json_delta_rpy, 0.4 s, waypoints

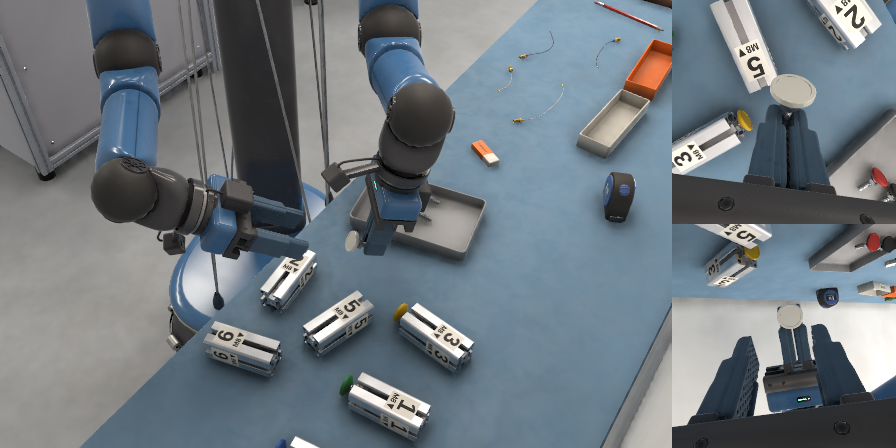R 609 1 178, -1 87 -49, -100 -1 1, 44. L 604 113 133, -1 -21 -98, -100 3 0, 6. Camera 1245 -43 870, -68 11 -73, 16 99 0

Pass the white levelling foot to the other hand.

{"right": {"position": {"x": -0.3, "y": 56.8, "z": -33.0}, "rotation": {"roll": -0.5, "pitch": -0.1, "yaw": -0.5}}, "left": {"position": {"x": 5.2, "y": -16.2, "z": 0.4}, "rotation": {"roll": -1.0, "pitch": -0.3, "yaw": 2.0}, "grip": 0.00}}
